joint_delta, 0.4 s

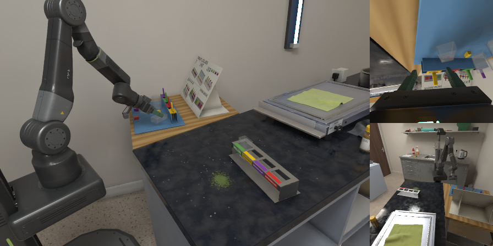R joints -20 36 105 68 -17 -47, 571 92 890, 75 -2 -66, 10 99 8, 74. Torso joints 427. Base. Camera 4 -862 1366, 55 70 -45, 76 -64 -8

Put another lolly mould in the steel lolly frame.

R454505502450517479500 B500500500
